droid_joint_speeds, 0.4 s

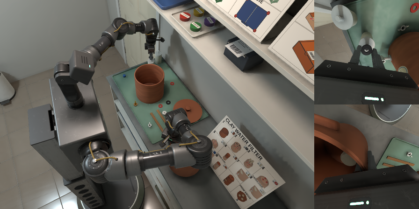R joints 96 18 -112 114 -69 -3 145, 444 -130 133, -1 1 -100, -64 77 1, 8. L joints 97 44 -128 47 -68 26 -101, 585 578 147, -1 0 -100, -30 -95 0, 32. Torso joints 854. Base. Camera 152 -627 1317, 22 54 -81, 93 -36 1

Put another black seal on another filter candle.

[0.00, 0.00, 0.00, 0.00, 0.00, 0.00, 0.00, 1.00, -0.01, 0.04, 0.04, 0.07, 0.03, -0.05, 0.03, 0.73, 0.000, 0.000, 0.000, 0.000]
